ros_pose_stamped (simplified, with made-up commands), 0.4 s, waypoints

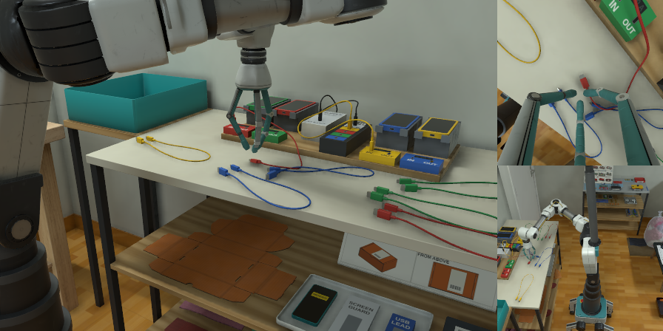R 558 -148 56, -1 0 -100, 27 -96 0, 17, tips 0 -15 199, 13 7 199, -13 7 200. Base. Camera -305 -700 403, 78 51 -36, 55 -84 0
pose: {position: {x: 0.5577, y: -0.1479, z: 0.0556}, orientation: {x: -0.990, y: -0.138, z: 0.004, w: 0.001}}
gripper: {position: 0.0166}
thumb: {thumb_x: 0.0000, thumb_y: -0.0148, thumb_z: 0.1994}
index: {index_x: 0.0126, index_y: 0.0071, index_z: 0.1992}
middle: {middle_x: -0.0128, middle_y: 0.0074, middle_z: 0.1997}
base: {forward: 0.0000, left: 0.0000, turn_left: 0.000}

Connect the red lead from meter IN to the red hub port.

pose: {position: {x: 0.5652, y: -0.1513, z: 0.0563}, orientation: {x: -0.996, y: -0.086, z: 0.000, w: 0.002}}
gripper: {position: 0.0170}
thumb: {thumb_x: 0.0000, thumb_y: -0.0150, thumb_z: 0.1995}
index: {index_x: 0.0131, index_y: 0.0076, index_z: 0.1995}
middle: {middle_x: -0.0130, middle_y: 0.0077, middle_z: 0.1998}
